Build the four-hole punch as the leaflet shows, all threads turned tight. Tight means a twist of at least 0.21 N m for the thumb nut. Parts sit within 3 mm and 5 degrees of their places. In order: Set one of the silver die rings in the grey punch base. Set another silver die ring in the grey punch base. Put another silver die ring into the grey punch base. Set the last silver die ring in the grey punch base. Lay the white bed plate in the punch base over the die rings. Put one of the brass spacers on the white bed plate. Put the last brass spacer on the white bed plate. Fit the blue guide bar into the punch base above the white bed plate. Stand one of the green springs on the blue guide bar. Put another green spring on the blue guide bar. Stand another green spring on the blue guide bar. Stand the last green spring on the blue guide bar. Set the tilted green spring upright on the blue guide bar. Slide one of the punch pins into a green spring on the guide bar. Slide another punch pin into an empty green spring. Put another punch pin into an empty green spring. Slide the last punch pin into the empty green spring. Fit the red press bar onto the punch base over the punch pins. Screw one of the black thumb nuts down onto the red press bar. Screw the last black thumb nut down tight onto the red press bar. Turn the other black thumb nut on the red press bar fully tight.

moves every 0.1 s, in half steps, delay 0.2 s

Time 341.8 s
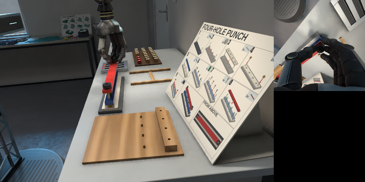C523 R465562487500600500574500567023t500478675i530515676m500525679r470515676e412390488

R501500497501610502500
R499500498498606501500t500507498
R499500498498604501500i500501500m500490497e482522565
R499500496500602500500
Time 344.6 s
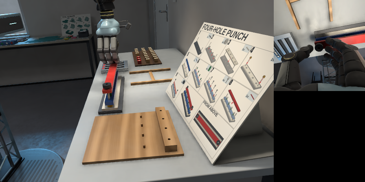C523 R466561487500600499498499400038t500468676i530528678m500529678r470528678e401404525

R500498500500406500500
R501500502500404500500e513476453
R501500497500402500500
R499498498500400500500
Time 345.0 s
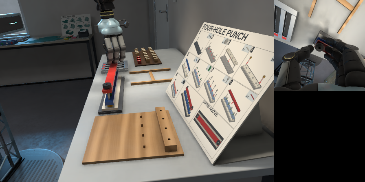C523 R466561487500600500556500417037t500469676i530528678m500529678r470529678e403399517

R500498500500398500500e516478448
R500500500500396500500
R500500500500392500500
R499498498500390500500e515484444
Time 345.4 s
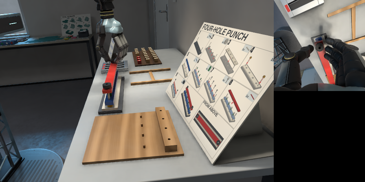C523 R466561486500600500598500479037t500469676i530528678m500529678r470529678e406394506

R499498498500390500500
R501500502500392500500
R502500499500392500500
R499500498500390500500
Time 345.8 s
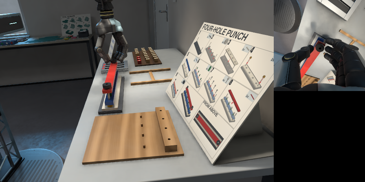C523 R466561487500600500582500557037t500469676i530528678m500529678r470529678e410391494

R500500500500390500500e511494452
R500498500500390500500
R500498500498390501500
R500500500500390500500
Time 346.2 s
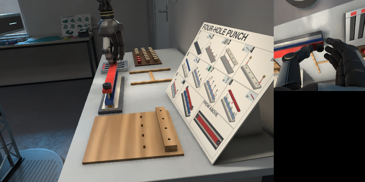C523 R466561487500600500513500599037t500469676i530528678m500529678r470529678e413389482

R500500500500392500500
R499500498500396500500
R500504500500410500500e511504464
R500506500500432500500
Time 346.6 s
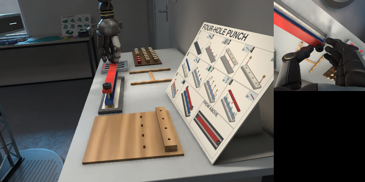C523 R466561486500600500436500577037t500469676i530528678m500529678r470529678e415389471

R499504503500464500500
hold
R500500500
hold
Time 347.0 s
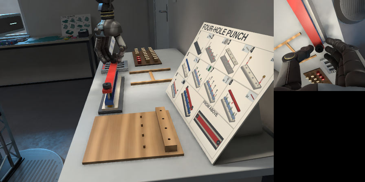C523 R466562486500600500410500544037t500469676i530528678m500529678r470529678e417390466

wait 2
Rt500504500i500497500m500497500r500497500
R500500500500502500500t500505500i500496500m500493500r500495500
Rt500505500i500496500m500495500
R500500500500502500500t500505500i500496500m500495500r500495500
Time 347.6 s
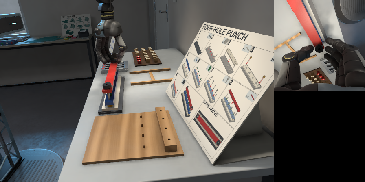C523 R466562486500600500411500545036t500470676i530528678m500529678r470528678e417390465

R502500499500504500500t500505500i500496500m500495500r500496500
R501500497500508500500t500499500i500496500m500499500r500496500
R499500498500526500500t500502499i500500499m500498499r500500499
R500500500500550500500t500506497i500499499m500496498r500499499
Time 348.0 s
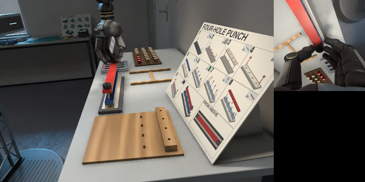C523 R466562486500600500412500547026t500475676i530523678m500524678r470522678e417390466

R500500500500576500500t500511496i500497499m500494498r500497499
R500500500500594500500m500494498
R499498498500602500500m500493498
R497498499500602500500i500498500m500492498r500498500
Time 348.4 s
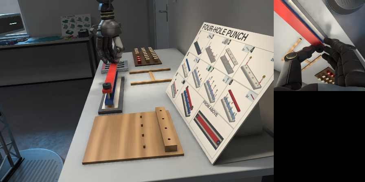C523 R466562486500600500433500575024t500477675i530521677m500524678r470520677e416389470

R498500501500602500500t500509498m500491498e487500553
R498500501500602500500
R498498501500602500500i500499500m500490498r500499500
R500500500500602500500t500509497m500489497r500498499
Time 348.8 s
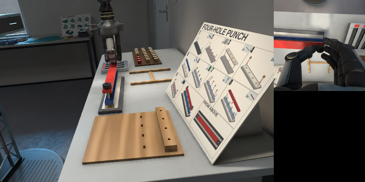C523 R466562486500600500504500600023t500478675i530518677m500525678r470517677e414389479

R500500500500602500500t500508497i500499500e485508556
R500500500500602500500t500507498m500490498r500499500
R500500500500602500500t500506498m500489497
R500500500500602500500m500490497r500501500
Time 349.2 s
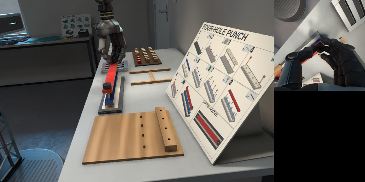C523 R465562486500600500572500569023t500479675i530517677m500525679r470516676e411390490

R499500498500602500500t500505498i500501500m500491497r500501500e484518558
R499500498500602500500m500492498
R499500498500602500500t500504499r500501501
R499500496501602502500t500505499m500490498
